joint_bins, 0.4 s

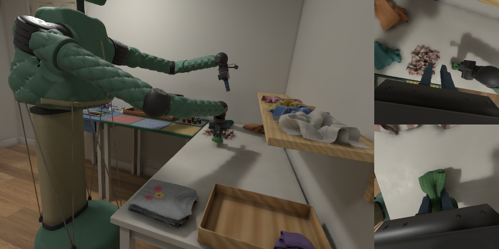R joints 67 -6 -87 65 -109 73 -25, 756 362 822, -2 22 -98, 100 9 0, 20. L joints 66 75 -58 107 -104 82 30, 763 552 1123, 34 -1 -94, 0 -100 1, 20. Torso joints 752. Base. Camera 931 -849 1213, -29 92 -25, 94 32 8

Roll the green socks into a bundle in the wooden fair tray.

131 150 136 159 122 127 174 52 128 128 128 128 128 128 128 47 128 128 128 128
